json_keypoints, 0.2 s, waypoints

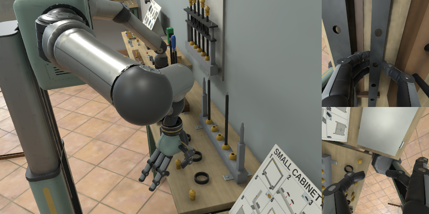R 316 -295 999, 0 0 -100, -93 -37 0, 44, tips 0 -32 129, 23 96 135, 0 30 131, -23 102 129. L 452 565 805, 0 0 -100, 100 -1 0, 22, tips 0 21 144, 23 -19 146, 0 -19 146, -23 -19 147. Base. Camera 178 -1009 1618, 14 87 -48, 98 -20 -8
{"right": {"points": [316.2, -295.1, 1119.0, 345.4, -283.0, 998.9, 286.3, -306.7, 999.0], "thumb": [0.0, -31.8, 129.0], "index": [23.0, 96.3, 134.6], "middle": [0.0, 29.5, 130.9], "ring": [-23.0, 102.2, 129.3]}, "left": {"points": [451.6, 564.9, 925.4, 472.7, 564.7, 805.4, 431.0, 565.1, 805.4], "thumb": [0.0, 20.7, 144.3], "index": [23.0, -18.7, 146.5], "middle": [0.0, -18.7, 146.3], "ring": [-23.0, -18.7, 146.5]}, "base": [0.0, 0.0, 0.000]}

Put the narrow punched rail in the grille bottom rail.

{"right": {"points": [316.1, -295.1, 1119.0, 345.6, -282.8, 999.0, 286.1, -306.6, 999.0], "thumb": [0.0, -32.0, 129.5], "index": [23.0, 100.3, 130.7], "middle": [0.0, 30.1, 130.7], "ring": [-23.0, 101.8, 129.9]}, "left": {"points": [451.6, 565.6, 938.0, 465.3, 565.5, 818.0, 438.6, 565.7, 818.0], "thumb": [0.0, -9.8, 128.6], "index": [23.0, -1.1, 139.4], "middle": [0.0, -2.0, 139.5], "ring": [-23.0, -0.8, 139.7]}, "base": [0.1, -0.1, 0.000]}
